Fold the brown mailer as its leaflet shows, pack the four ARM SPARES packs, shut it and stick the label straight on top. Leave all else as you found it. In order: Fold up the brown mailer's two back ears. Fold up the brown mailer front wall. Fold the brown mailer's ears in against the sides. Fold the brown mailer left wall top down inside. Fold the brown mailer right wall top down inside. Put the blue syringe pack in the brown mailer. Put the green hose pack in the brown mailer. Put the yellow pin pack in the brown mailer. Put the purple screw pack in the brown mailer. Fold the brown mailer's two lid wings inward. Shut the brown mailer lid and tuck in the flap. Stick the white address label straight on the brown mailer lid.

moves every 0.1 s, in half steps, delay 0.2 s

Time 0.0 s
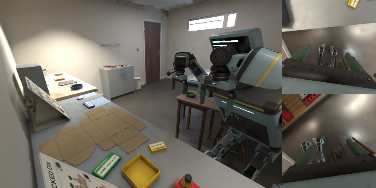C521 R565584474500600500459500591110e601533543 L574568373500600499460501592110e627538322

hold
R500498500 L500496500
R500490500e502490500 L502490500e492504499
R502480500e502480500 L502480502e488504499
R502470500e504470500 L500472500e490494501
R500464500e504464500 L500464500e492484505
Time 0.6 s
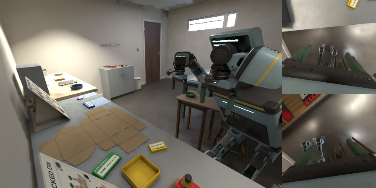C521 R565582474500600500459500591110e601531543 L574565373500600499460501592110e625539322

R500456500e506460500 L500456500e492478507
R500454500e506458500 L500454500e494476506
R500456500500500502500e506458500 L500456500e496472506
R500462500e504458500 L500460500e498470504
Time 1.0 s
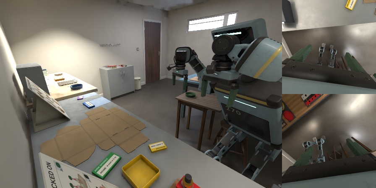C521 R566572474500600499459501591110e602522543 L574556373500600499460500592110e624534323

R500458500e504456500 L500460500498500502500e498468504
R498454500e506456498 L500454500e500464506
R500458500e506458498 L500458500e500466506
R500462500e504460500 L500462500e502466504
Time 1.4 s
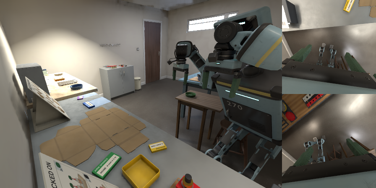C521 R565562474499600499459500591110e603512542 L574546373499600499460501592110e624527325

R500460500e504460500 L500460500e504462506
R500460500e506460500 L500460500e504460506
R500462500e504460500 L502462500e504462504
R500462500e504460500 L500462500e504462504
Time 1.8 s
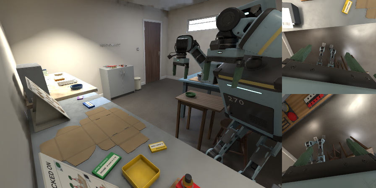C521 R566553474499600499459500591110e604503542 L574537373499600499460501592110e625518326

R500462500e506458500 L500462500e504460506
R502464500e506458500 L500462500e504462504
R502460500e506456502 L502458502e506460506
R500460502e506456502 L502460502e506458506
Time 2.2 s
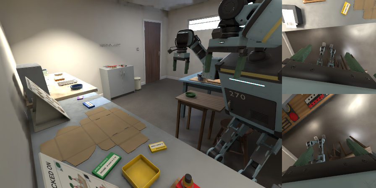C521 R566545474499600499459500591110e605494541 L574528373499600499460501592110e626510327

R500460502e506456502 L500460500e506460506
R500460500e506454500 L500460500e507460508
R500460500498500502500e508452499 L500460500e509458507
R500456500e510448499 L500458500500500502500e509458509
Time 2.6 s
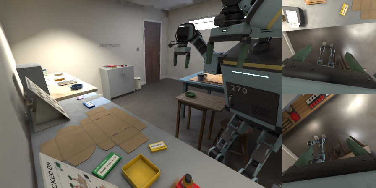C521 R566536475499600499459500591110e606484541 L575519373499600499460501592110e627501329

R500458500e508446497 L500456500e511458509
R502460500e506446496 L500460500e511458513
R500462500e508446493 L500462500e513458515
R498466500e505448492 L500468500500500498500e513462517
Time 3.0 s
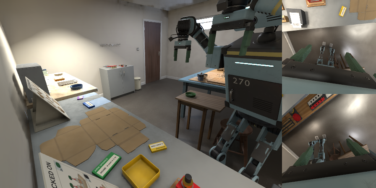C521 R566526475498600499459501591110e608472541 L575510373498600499460500592110e629491331

R498476500502500498500e503450492 L498480498e513468517
R498486500e499466492 L496490498e511480513
R496498498500500498500 L494500496502500498500e503494508
R498504498 L496508496
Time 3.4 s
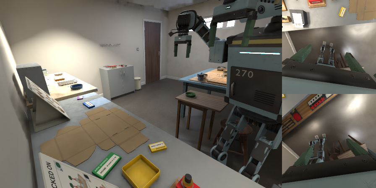C521 R566521474499600499459500591110e609462539 L574504373499600499460501592110e632484334

R498500500500500500500
hold
hold
R502496500
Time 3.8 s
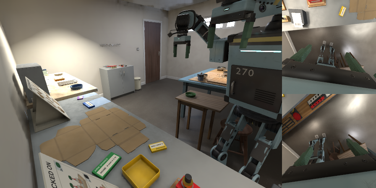C521 R565522474500600499459501591110e608462538 L573506373500600500460500592110e632485334

B500499500
B502497501
B504495502
B505492503
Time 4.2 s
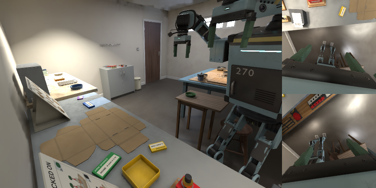C521 R565521474500600499459501591110e608462539 L573506373500600500460500592110e632485335

B507490504
L498498502 B508487504
B510485505
B512482506
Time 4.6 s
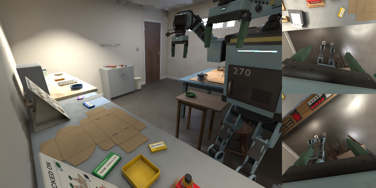C521 R560521476500600500458500591110e602462541 L570505374500600500459500591110e628485337

B513480507
B515478508
B516476509
B517473510
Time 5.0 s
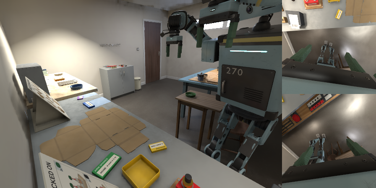C521 R550521479500600499456501590110e591462545 L562505378500600500457500590110e622485342

B518472510
B520470510
B521469511
B522467512
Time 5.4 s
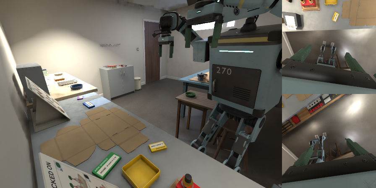C521 R536521483500600499453501588110e575462550 L551505382500600500454500589110e612485348

B523466512
B523465513
B524463513
B525462513
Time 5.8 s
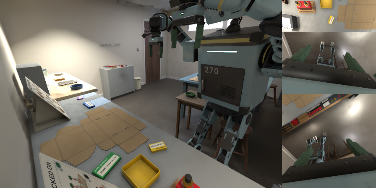C521 R519521487500600499450501586110e556462556 L538505387500600500451500587110e600485355

B526462513
B526462514
B526461514
B526461514
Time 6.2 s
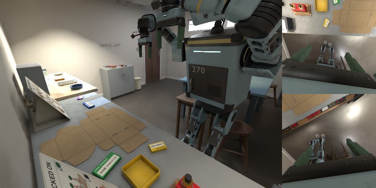C521 R500521492500600499446501584110e533462561 L523505392500600500447500585110e586485363

B526461514
B526462514
B526461514
B525462513
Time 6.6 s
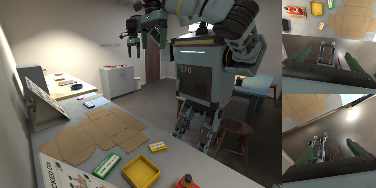C521 R480521495500600499442501582110e510462566 L507505397500600500444500583110e571485370

B524463513
B524464513
B524465513
B523466512
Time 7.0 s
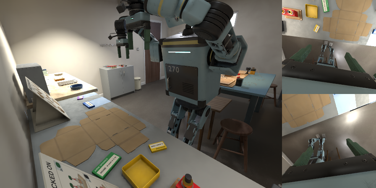C521 R460521497500600499439501579110e488462570 L492505400500600500440500580110e557485376

B522467512
B520468511
B519470511
B519472510
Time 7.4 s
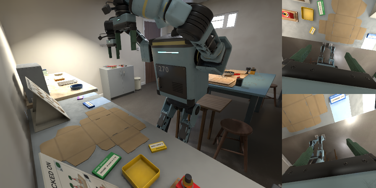C521 R443521499500600499436501577110e468462572 L478505403500600500437500578110e544485381

B518474509
B516476508
B514478508
B513480508
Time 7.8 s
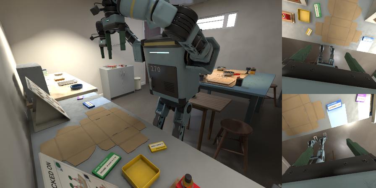C521 R429521499500600499434501575110e452462573 L467505404500600500435500576110e534485385

B512482507
B510484505
B509487504
B507490504
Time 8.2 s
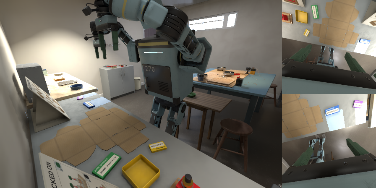C521 R420521500500600499432501574110e441462574 L459505406500600500434500575110e527484387

B505492503
B503494502
B502497501
hold
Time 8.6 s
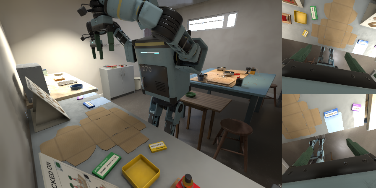C521 R416521500500600499432501573110e436462574 L456505406500600500433500574110e524485389

hold
hold
hold
hold
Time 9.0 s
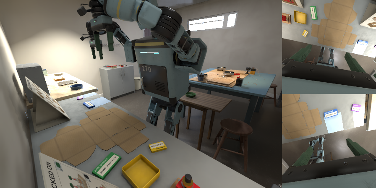C521 R416521499500600499432501573110e436462574 L456505406500600500433500574110e523485388

hold
R498500502
R493502511500504500500
R484504521498508500500
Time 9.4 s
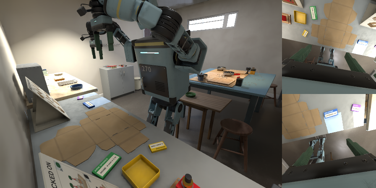C521 R415521500500600499432501573110e436462574 L456505406500600500433500574110e523485388

R476508532496510502500
R471512542496512500500
R468518551496516500500
R466526555496518500500
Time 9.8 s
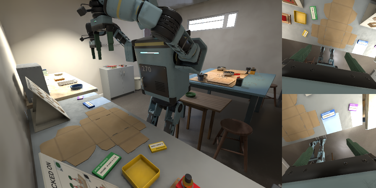C521 R410523507500600497437502578110e436467581 L456505406500600500433500574110e523485388

R468534556498516498500
R470544556498516496500
R474556552496516494500e489580547
R479566542496514494500e483596541
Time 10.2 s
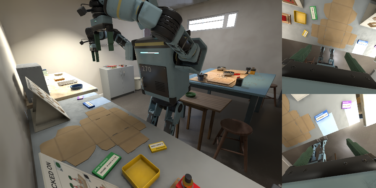C521 R403530519501600494448505585110e435479592 L456505406500600500433500574110e523485388

R484572527497510492500e480594528
R491578513499506492500e477594514
R498580496500502494500e474598504
R505580480500498494500e469598486
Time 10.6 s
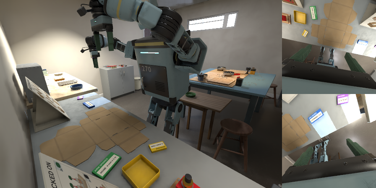C521 R399546526506599491456511589110e431501599 L456505406500600500433500574110e523485388

R507574465502494496500
R513570453504490498500e463586463
R516558445504488500500e465574454
R517546437502484502500e464562444
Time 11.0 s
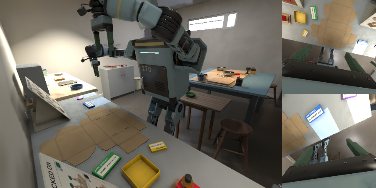C521 R401563519510599492453512588110e424521594 L456505406500600500433501574110e524484389

R519542434504484504500e466556440
R519532436505484508500e469542438
R518522441503484508500e474530442
R516518447503486508500e476522446
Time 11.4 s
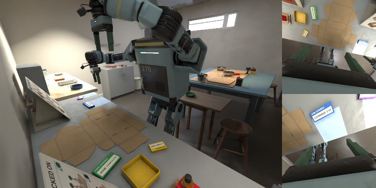C521 R405572505508600497443507582110e416533581 L456505406500600499433500574110e524484389

R515512455503488510500e480516451
R513504461503488508500e485508459
R510502471502492506500e490504469
R505504482500494504500
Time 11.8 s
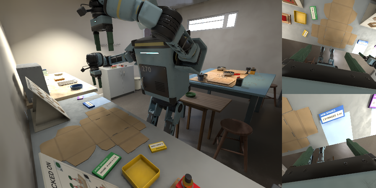C521 R408575495502600500435502576110e411537570 L456505406500600499433500574110e524484389

R503504492
hold
hold
R496512472500500500495 L501530490500500500496e513512485
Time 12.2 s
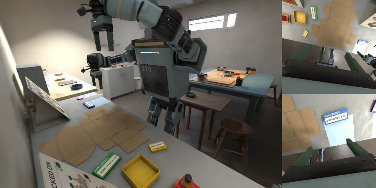C521 R409576492500600500432500574110e410537567 L456505406500600500433500574110e524484389

R494526444498500500489 L500566478500500502490e526514472
R494536424 L499602462502500502500e533522463
R492538414498500498494 L501618456502500502493e531536462
R494538412 L503628456e527558460
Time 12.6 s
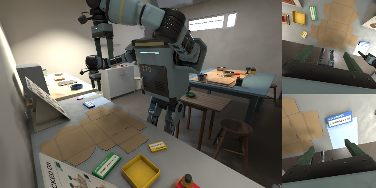C521 R407581482501600499433501574099e409542558 L456518401499600500433500574100e528487384

R494540414498500500494 L503628456502500502493e521566464
R492540416496500500500 L501630456504500502500e520568468
R492540414496500500494 L501630454502500502494
R492542414498500498500 L503632454502500502500
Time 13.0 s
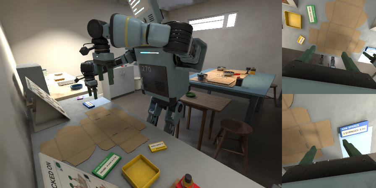C521 R406589463502600498433503574087e409548540 L456547392498600502433497574086e533500376

R490538415496500498494 L503628456502500504493
R492540416 L503630456
R492540416498500500495 L501628456500500502497
R492534420496500500500 L497618462
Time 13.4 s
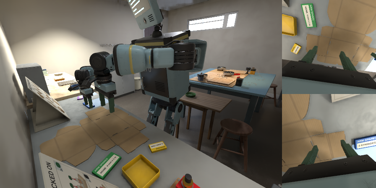C521 R404599444504600496433505574075e412552522 L456576382497600504433495574073e535516372

R493528436 L492604473502500502500
R495518464 L487588483
L485570491500500502500
L492538497
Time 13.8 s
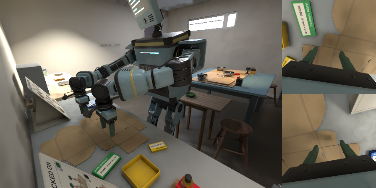C521 R402605431504600495433506574070e417552508 L455600375496600505433494574070e533529374

L498512500
hold
hold
R500518500 L496518502
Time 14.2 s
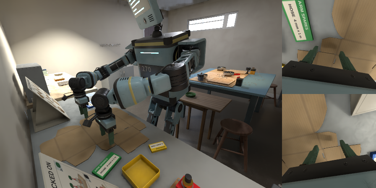C521 R402605431504600495433507574070e417552509 L453605375496600505433493574070e532532375

R500532500 L492534507
R500536500 L494538506
R500528500 L496528502
R500520500e502500500 L500520500
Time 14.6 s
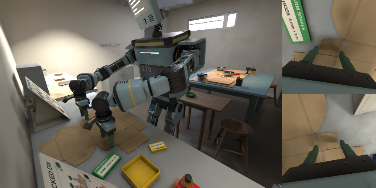C521 R402611431504600495433507574070e418554508 L452611376496600505433493574070e530535377

R500514500 L500514500
R500506498 L498508500
R504504496 L496504504
R507502491 L493504509
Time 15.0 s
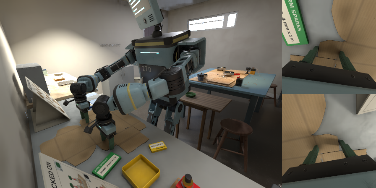C521 R402614431504600495433506574070e419554508 L452613376496600505433493574070e529536378

R511502487 L489504513
R509498489 L489502513
R507494491498500498500 L491498511
R507490491 L491492511
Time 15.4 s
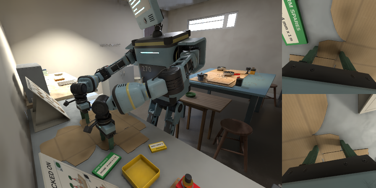C521 R403614430503600496433505574071e419554507 L452614376497600504433495574071e528536379

R507484491 L491486511
R509482491 L491482513
R511482489 L491482513
R513480487 L489480515
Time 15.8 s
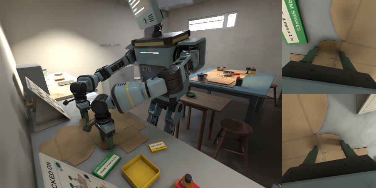C521 R403611430503600496433505574071e419554507 L451611376497600504433495574071e528535378

R515476487 L487476517
R517476485 L485476519e494482500
R519478483 L483478519
R521480480 L482480521
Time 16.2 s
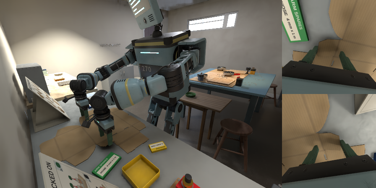C521 R404606429503600496433505575072e418552506 L451607377497600503433495574072e528532378

R521484480 L482482523
R517492485 L483490519
R511502489
hold
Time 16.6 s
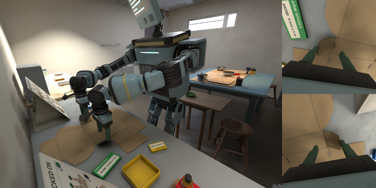C521 R406602426502600496433504574071e419550504 L449602379497600503433496574071e526530379

hold
R498504504 L502504500
R489504513496500494519 L513504489504500506518
R485514515493500492500 L515512485509500507500
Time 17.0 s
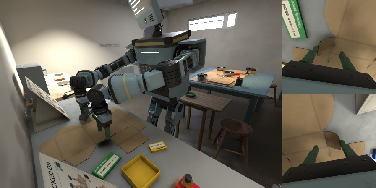C521 R406602427503600496433505574070e418550505 L449602379497600504433495574070e526530378

R491522511489500491500 L509520489511500509500
R496536506489500491500 L506536496511500509500
R500538500491500491500 L500540500509500509500
R507524491494500494500 L493526509
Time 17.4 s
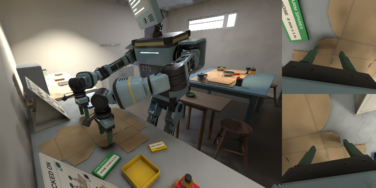C521 R404607429509599490434514574090e418554510 L451607377491599510434486574070e531533376

R515504485496500496493 L485506515504500504500
R515480485489500491500 L485480515511500509494
R515462487481500481481 L489460515519500519476
R521460480476498478500 L482456523524500524500
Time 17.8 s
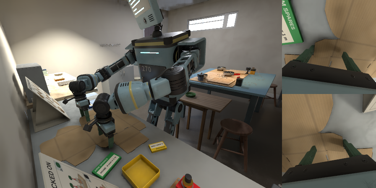C521 R405608428513598484435521573085e418555510 L450609378486598515434480572085e532536376

R522468478478498478478 L478468526524500522478
R520476476485500485500e498500502 L476476524515500515500
R526488472491500493482 L474486528509500507483
R535506463 L467506537
